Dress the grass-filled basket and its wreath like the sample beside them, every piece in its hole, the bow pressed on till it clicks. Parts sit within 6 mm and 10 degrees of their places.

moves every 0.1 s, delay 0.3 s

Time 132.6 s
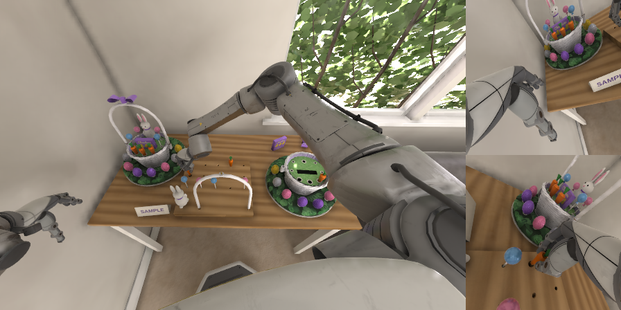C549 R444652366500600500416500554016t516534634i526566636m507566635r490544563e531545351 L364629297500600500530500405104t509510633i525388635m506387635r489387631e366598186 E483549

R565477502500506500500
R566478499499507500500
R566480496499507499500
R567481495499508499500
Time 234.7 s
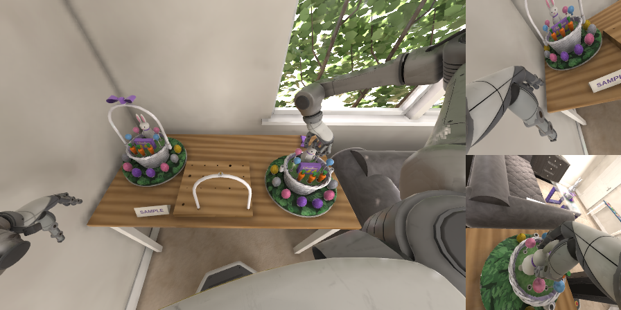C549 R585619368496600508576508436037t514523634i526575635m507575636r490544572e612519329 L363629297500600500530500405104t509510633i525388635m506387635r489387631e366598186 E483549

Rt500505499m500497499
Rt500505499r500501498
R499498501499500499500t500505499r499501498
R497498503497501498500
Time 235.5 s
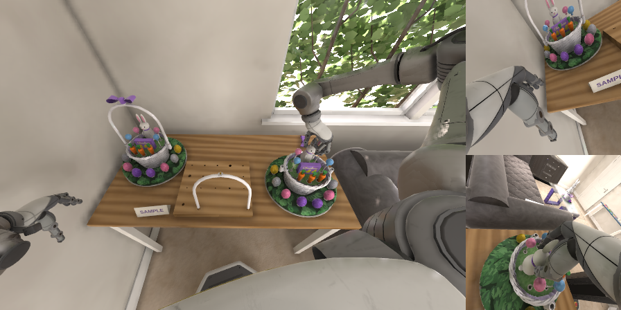C549 R584619369498600505576505435035t514524634i525575636m507575635r489545565e611520330 L363629297500600500530500405104t509510633i525388635m506387635r489387631e365598186 E483549

R501500497
R501501498
hold
hold
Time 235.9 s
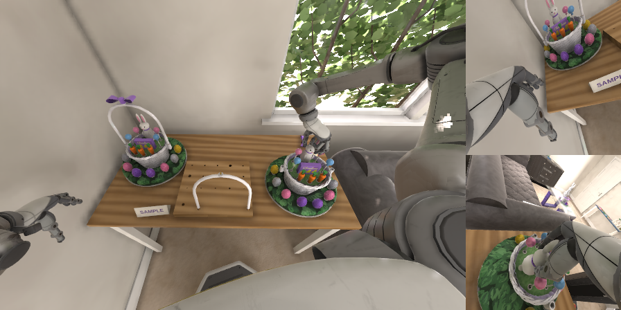C549 R584619369500600502576502435035t514524634i525575636m507575635r489545565e608520332 L363629297500600500530500405104t509510633i525388635m506387635r489387631e366598186 E483549

hold
hold
Rt500502500i500499500m500498500
Rt500501500i500499500m500499500
Rt500499500i500501500m500501500
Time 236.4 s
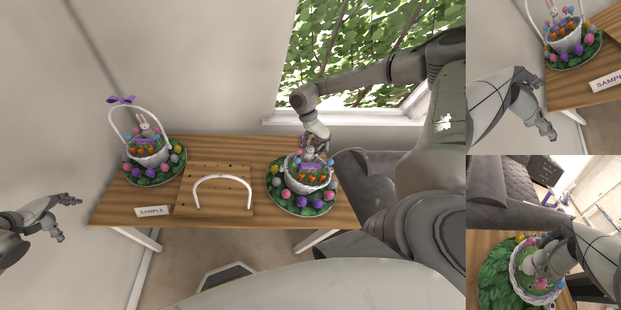C549 R584619370500600502576502435035t514524634i525575636m507575635r489545565e608520332 L363629297500600500530500405104t509510633i525388635m506387635r489387631e366598186 E483549

hold
Rt500499500i500502500m500502500
Rt500499500i500502500
Rt499495500i500505500m500505500
Rt499492500i500510500m500509500r500499503
Rt498490500i500511500m500511500r500499505
Rt499492500i500509500m500509500
Rt499496500r501500503
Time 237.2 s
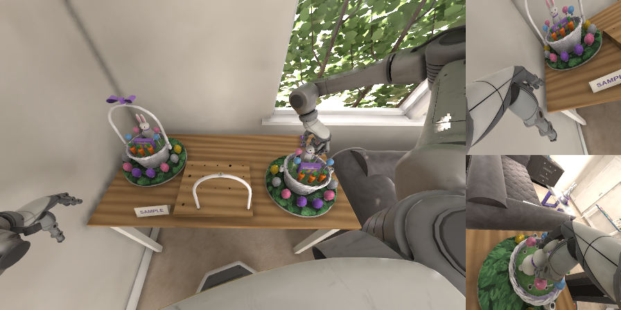C549 R584619370500600502576502435044t513520634i525579636m507580636r489545565e608520332 L363629297500600500530500405104t509510633i525388635m506387635r489387631e366598186 E483549

hold
Rr500500501
Rr500500501
hold
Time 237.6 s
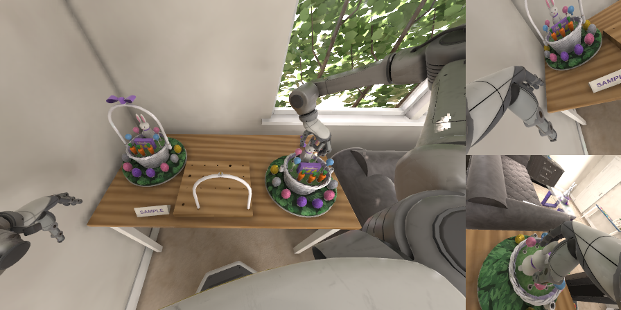C549 R584619370500600502576502435063t512511634i525590636m507590636r489544570e608520332 L363629297500600500530500405104t509510633i525388635m506387635r489387631e366598186 E483549

hold
hold
hold
R500493499
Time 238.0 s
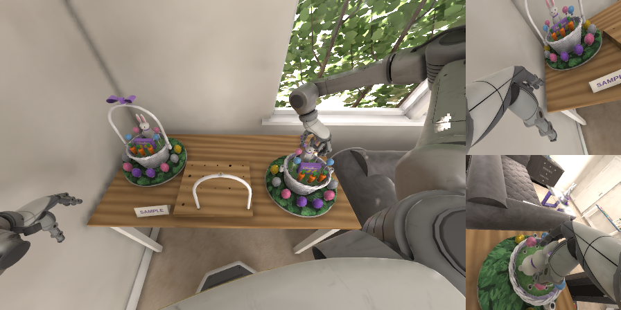C549 R584619370500600502576502435063t512511634i525590636m507590636r489544571e608520332 L363629297500600500530500405104t509510633i525388635m506387635r489387631e366598186 E483549

R500482499
R500470499
R500464498
R500462498
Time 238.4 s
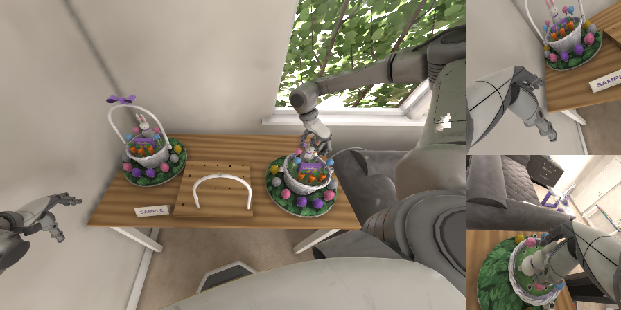C549 R584618369500600502576502435063t512511634i525590636m507590636r489544571e608520332 L363629297500600500530500405104t509510633i525388635m506387635r489387631e366598186 E483549

R500463499
R501471500
hold
R500497499
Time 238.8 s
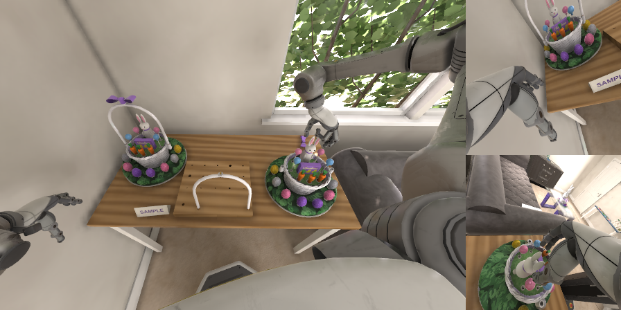C549 R584603369499600503576502435063t512511634i525590636m507590636r489544571e611515328 L363629297500600500530500405104t509510633i525388635m506387635r489387631e366598186 E483549

R500500499
hold
hold
hold
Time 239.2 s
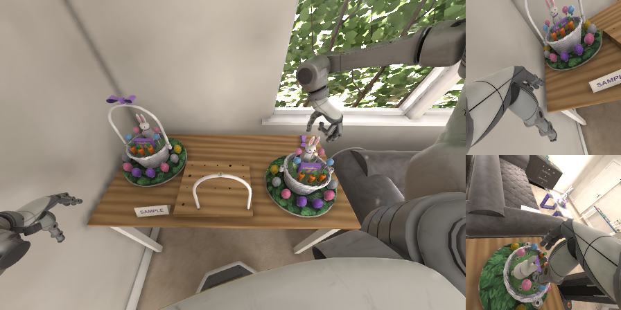C549 R584598370500600502576502435063t512511634i525590636m507590636r489544571e612512326 L363629297500600500530500405104t509510633i525388635m506387635r489387631e366598186 E483549

Rt500498500i500504500m500502500r500499501
Rt499492501i500511501m500507500r499498514
Rt497484500i499514500m499515500r498508540
Rt497483499i499517499m499518500r497548557
Rt498488498m499515499r498567543
Rr499557517
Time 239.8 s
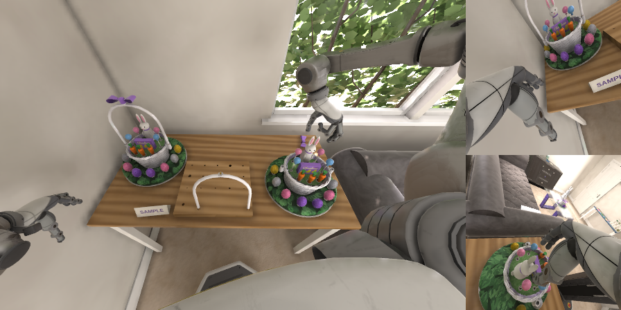C549 R584598369500600502576502435075t511505635i526598637m507595636r489541580e612512326 L363629297500600500530500405104t509510633i525388635m506387635r489387631e366598186 E483549

Rr503523500
Ri500501500r502510498
R498498498500499500500t501504501i500496501m500497501r502500499
R488495493500495500500t501508501i500492501m500494501r500496500
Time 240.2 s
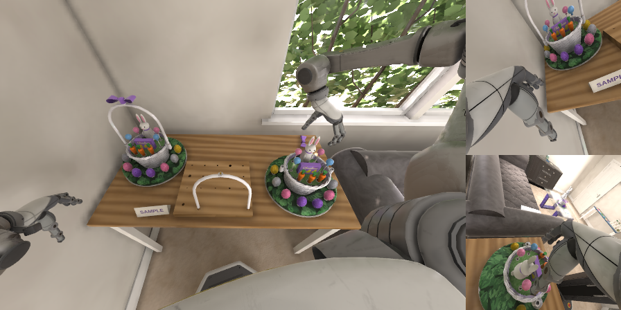C549 R584598369500600502576502435104t509491633i525612635m506612635r487607632e612512326 L363629297500600500530500405104t509510633i525388635m506387635r489387631e366598186 E483549

R474491488500490500500t502510500i500489500m500491500r500491500e489491506
R461491482500482500500t502510500i500490500m500490500r500490500e483488509
R453493479499475500500t502510500i500490500m500489500r500489500
R452496478499471500500t502510500i500490500m500489500r500489500
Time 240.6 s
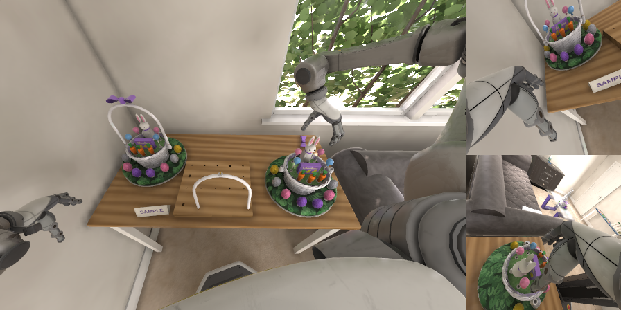C549 R580597368499600502579502438095t510496634i525605636m506608636r489606631e612512326 L363629297500600500530500405104t509510633i525388635m506387635r489387631e365598186 E483549

R454498480499470500500t502511501i500490500m500489500r500489500
R458499482500469500500t502511500i500490500m500489500r500489500
R460499482500469500500t502510500i500490500m500489500r500495500
R462499482499469500500t500502500i500495500m500495500r500495500e472491512
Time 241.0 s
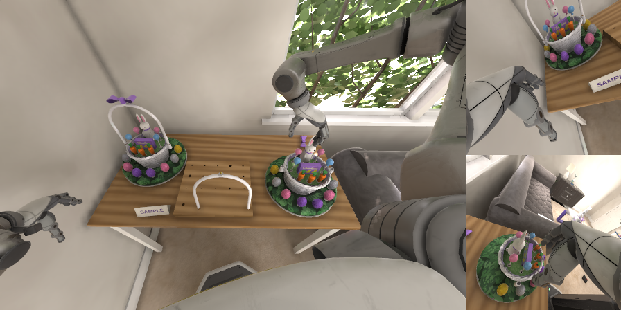C549 R562595360499600502595501470068t512509634i525592636m506594636r489592631e605507330 L363630297500600500530500405104t509510633i525388635m506387635r489387631e366598186 E483549

R464500483499469500500t500502500i500496500m500495500r500496500e472491511
R464500484500469500500t500499500m500499500e472492510
R464500484500469501500t500504499i500496499m500498499e472493509
R465501484499469501500t500502500i501500500m501499500
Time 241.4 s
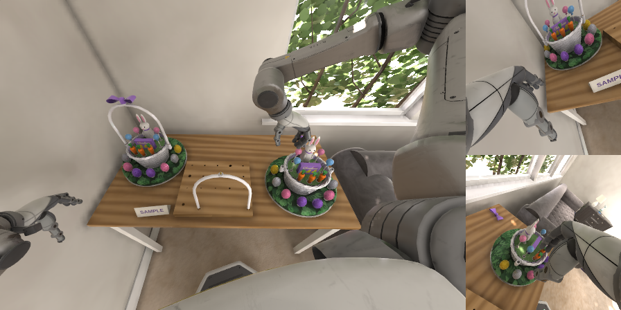C549 R545595353500600501599500514049t513518634i524582636m506584636r489584631e594504336 L363629297500600500530500405104t509510633i525388635m506387635r489387631e366598186 E483549

R465501483499469500500t500502500i500499500
R464502483500469500500t500504500i500499500m500498500
R463501483500469500500t500501500i500501500m500499500
R462502482500470500500
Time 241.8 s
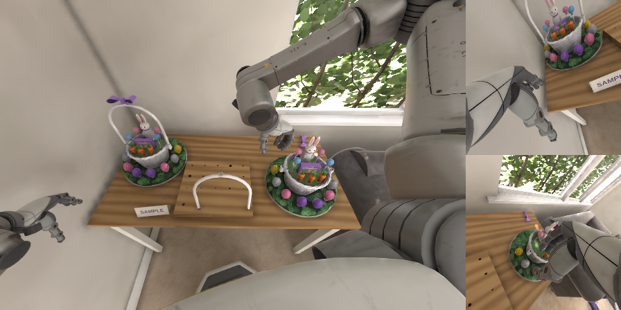C549 R530595347500600500583500556044t514520634i525580635m507581635r489581631e582501339 L363630297500600500530500405104t509510633i525388635m506387635r489387631e366598186 E483549

R461502482500470501500t500498500e467495504
R458503481500469501500
R455504479500469500500
R455506479500473500500
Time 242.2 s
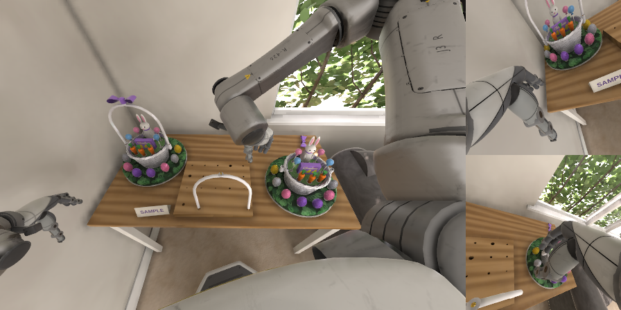C549 R515596340501600500551499586042t514522634i525580635m507580635r489581631e569500343 L363630297500600500530500405104t509510633i525388635m506387635r489387631e366598186 E483549

R458507481499477501500
R467508485499485501500
R476509489500492501500
R488506494500497501500e483504500
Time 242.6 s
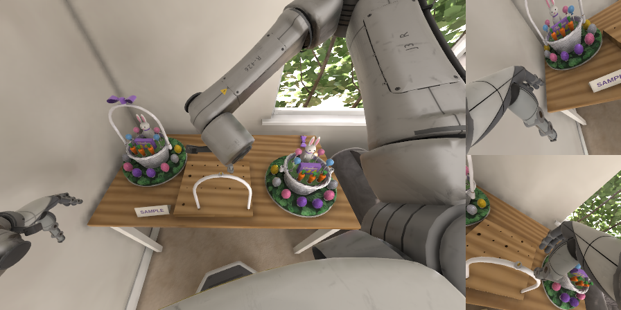C549 R496599331501600501512499599044t514521634i525581636m507580635r489581631e552499344 L363630297500600500530500405104t509510633i525388635m506387635r489387631e366598186 E483549

hold
R501499499
hold
hold
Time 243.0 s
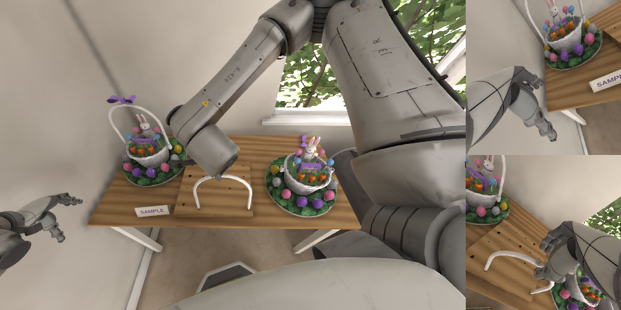C549 R487601328501600500501500600044t514521634i525581636m507580635r489581631e542501345 L364630297500600500530500405104t509510633i525388635m506387635r489387631e366598186 E483549

hold
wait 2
R503500500
hold
hold
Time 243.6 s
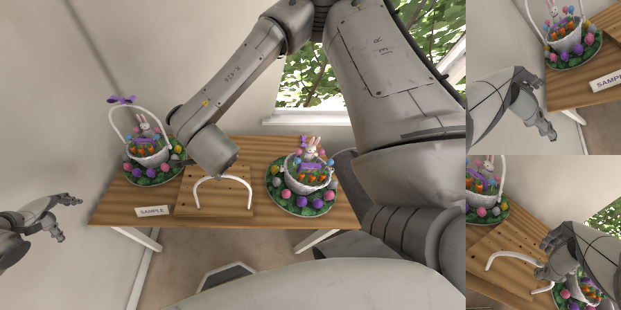C549 R487601328500600500501500600044t514521634i525581636m507580635r489581631e541501344 L363630297500600500530500405104t509510633i525388635m506387635r489387631e366598186 E483549

hold
R502512499
R503523499
R503528499
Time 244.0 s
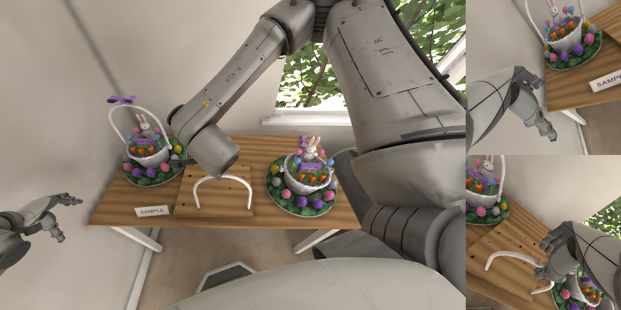C549 R487602328500600500501500600044t514521634i525581636m507580635r489581631e542501344 L363630297500600500530500405104t509510633i525388635m506387635r489387631e366598186 E483549

R502523500
R502514499
hold
hold
